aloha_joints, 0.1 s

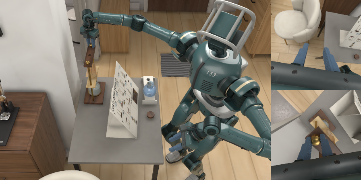R joints 105 62 -93 42 -94 103 130, 476 -613 375, 0 0 -100, -50 87 0, 23. L joints 98 73 -78 118 -86 67 12, 477 248 424, 53 -37 -77, -57 -82 0, 39. Torso joints 419. Base. Camera 942 691 1450, -35 -57 -74, -86 51 2
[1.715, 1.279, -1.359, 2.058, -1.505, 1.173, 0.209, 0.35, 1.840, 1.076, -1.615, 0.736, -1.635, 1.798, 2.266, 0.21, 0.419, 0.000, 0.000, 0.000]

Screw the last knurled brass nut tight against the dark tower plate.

[1.715, 1.278, -1.360, 2.057, -1.505, 1.173, 0.209, 0.35, 1.831, 1.079, -1.596, 0.737, -1.641, 1.796, 2.743, 0.00, 0.419, 0.000, 0.000, 0.000]
